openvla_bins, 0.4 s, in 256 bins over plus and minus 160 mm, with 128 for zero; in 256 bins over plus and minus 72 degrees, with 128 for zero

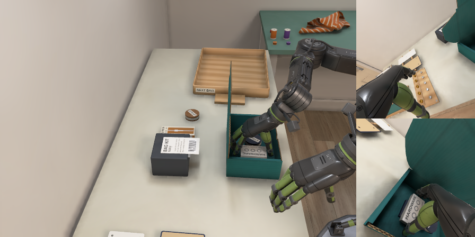R 233 105 1065, 4 81 58, -99 -4 12, 95, tips 15 -8 124, 21 101 126, 4 102 126, -13 102 122, -27 100 105. L 265 169 721, 4 81 58, 100 -1 -5, 96, tips 15 12 123, 21 -106 124, 4 -106 125, -13 -107 122, -28 -104 102. Base. Camera 748, -4 -81 -58

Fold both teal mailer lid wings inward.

127 102 109 128 128 128 221 128 135 128 128 124 127 128 121 128 128 121 128 128 120 131 114 103 141 128 128 128 208 128 117 129 128 139 129 128 139 128 128 139 128 128 136 132 128 128 128
